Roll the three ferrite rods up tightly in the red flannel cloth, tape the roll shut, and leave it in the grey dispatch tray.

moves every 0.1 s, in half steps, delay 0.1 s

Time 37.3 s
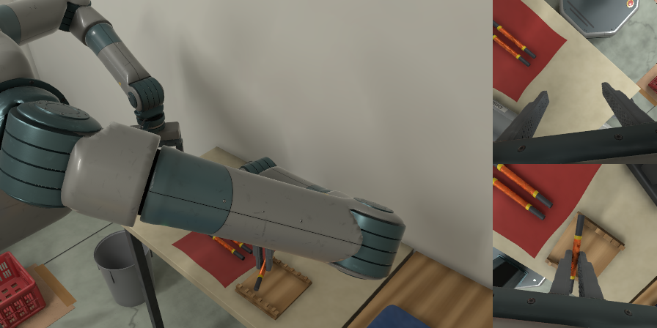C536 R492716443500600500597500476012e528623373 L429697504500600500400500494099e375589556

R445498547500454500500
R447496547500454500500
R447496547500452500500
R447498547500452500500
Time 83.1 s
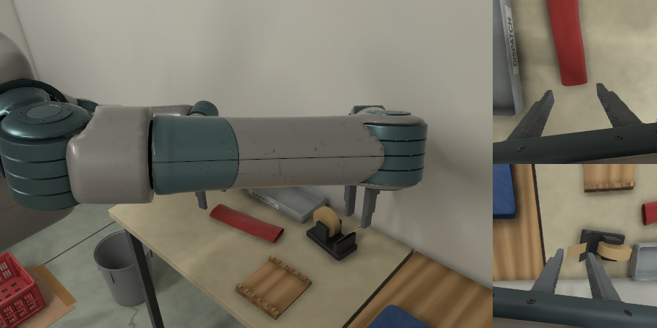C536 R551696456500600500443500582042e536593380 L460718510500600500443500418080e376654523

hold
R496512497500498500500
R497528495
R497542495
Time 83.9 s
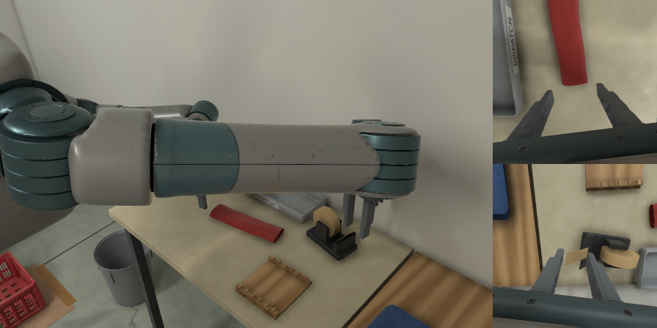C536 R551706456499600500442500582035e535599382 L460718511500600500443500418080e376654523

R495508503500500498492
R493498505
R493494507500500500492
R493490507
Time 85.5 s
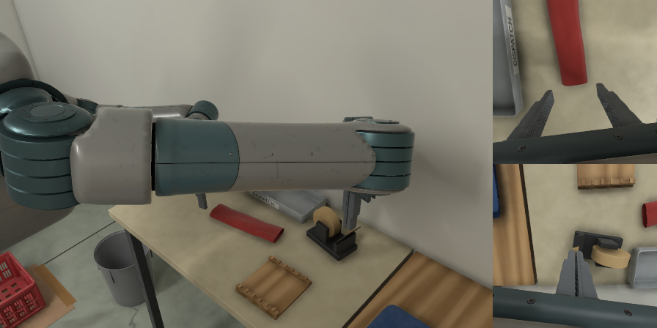C536 R547705461500600500442500582001e534599385 L460718511500600500443500418080e376654523

R482498519
R485496514e496498524
R488494508
hold
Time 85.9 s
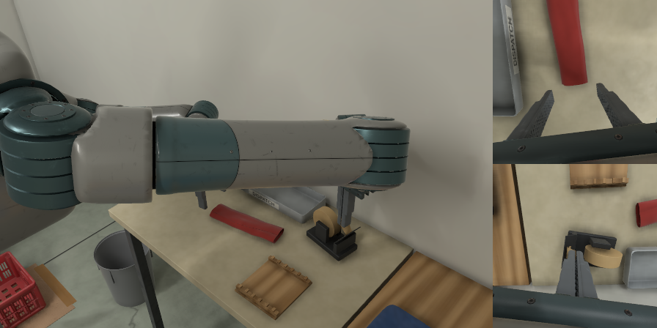C536 R545705464500600500442500582001e534600388 L460718511500600500443500418080e376654523

R493494503
R493494503
R493492503
R494490501
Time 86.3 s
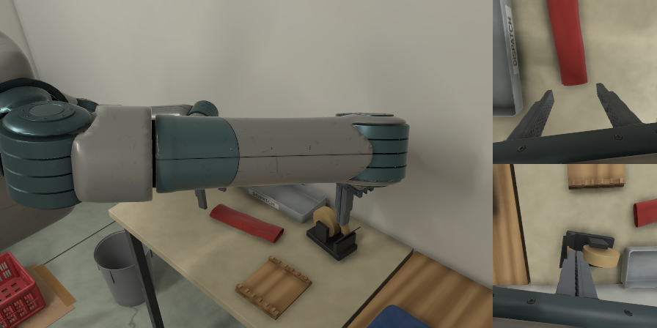C536 R544705464500600500442500582001e534598389 L460718511500600500443500418080e376654523

R494490501
R494488501
R495486503
R496468501
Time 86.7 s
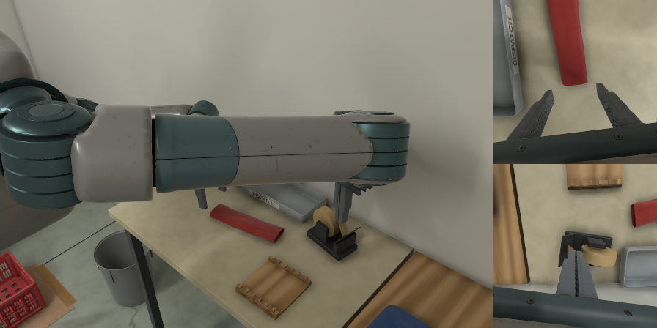C536 R543703465500600500442500582001e534598389 L460718511500600500443500418080e376654523

R496450499
R498430500
R493426503500502500500
R472446517500512500500
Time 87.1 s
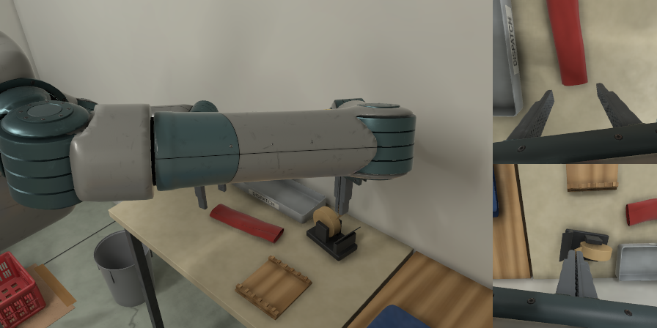C536 R543695465500600500442500582001e535594387 L460718511500600500443500418080e376654523

R447474535500522500500e494490533
R428496546498532500500e488500555
R423502551498540500500e485504560 L498500502
R425502553500544500500e483508558
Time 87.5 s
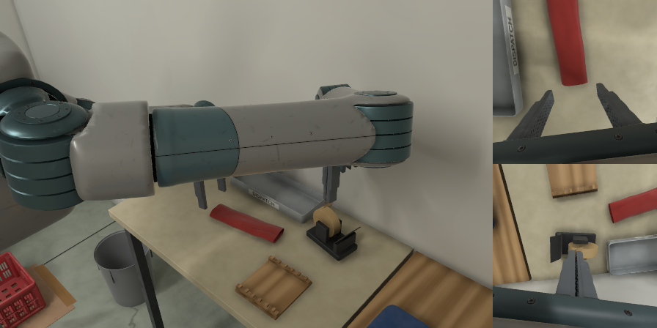C536 R535690471500600500454500589001e535591390 L460718510500600500443500418080e376654523

R425502551500544500500e481510558
R423502551502544500500e479514559
R423502551500544500500e477514559
R423506551500544500500e475516560
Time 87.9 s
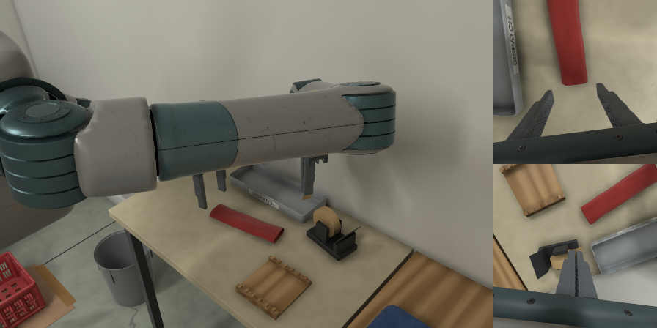C536 R522691480500600500479500598001e532592400 L460718511500600500443500418080e376654523

R426512549500544500500e472520564
R428518550500544500500e471520560
R430526548500544500500
R432534546502544500500
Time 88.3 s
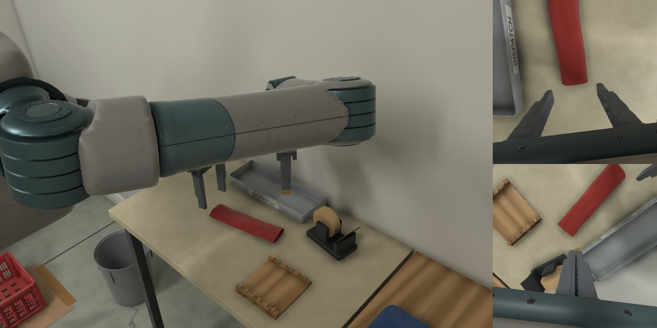C536 R510694488500600500505500600001e527594410 L460719511500600500443500418080e376654523

R435540543502544500500
R438548539502544500500
R442554538500544500500
R447562535500544500500
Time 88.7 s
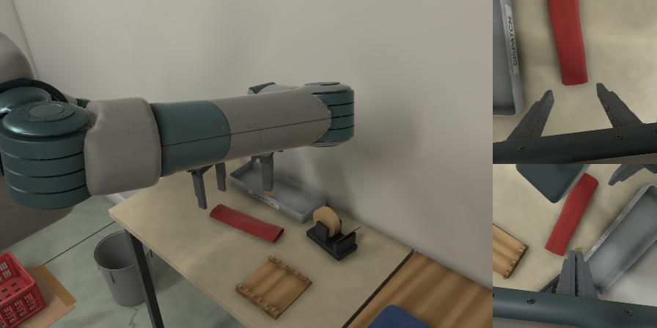C536 R498701496500600500531500595001e521600419 L460718511500600500443500418080e376654523

R451564532500544500500
R456560526502536498500e456546541
R463552522502526498500
R477532514
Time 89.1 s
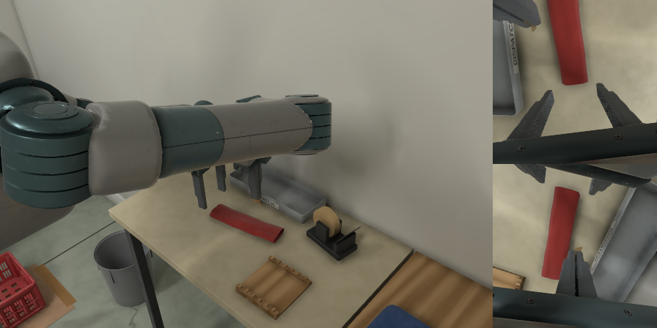C536 R490712502500600500553500585001e513609426 L460718511500600500443500418080e376654523

R489516504500506500500
hold
hold
hold
hold
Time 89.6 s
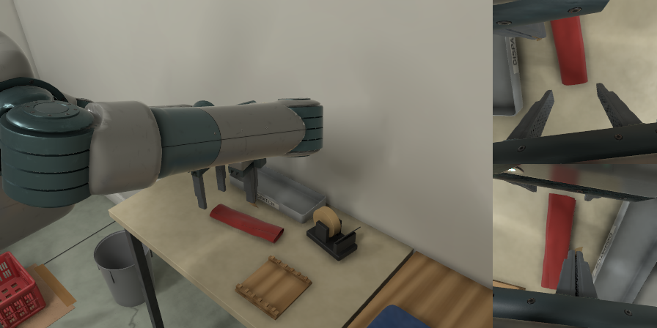C536 R488716503500600500556500583001e510612429 L460719511500600500443500418080e376654523

hold
R500496498
R501496496
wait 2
R500498498
hold
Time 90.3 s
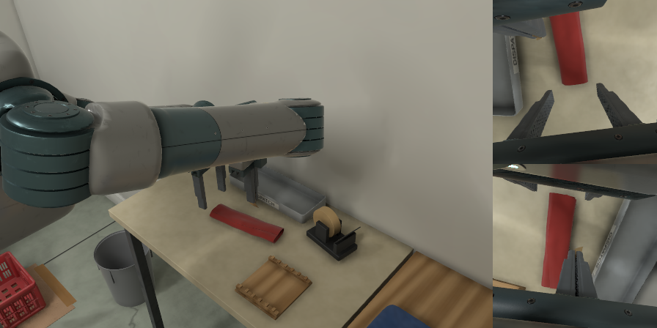C536 R489715503500600500556500583001e510612429 L460718511500600500443500418080e376654523

hold
R496508497495500505500
R495518493488500510500
R490520486483502513500
R484514479484502511500
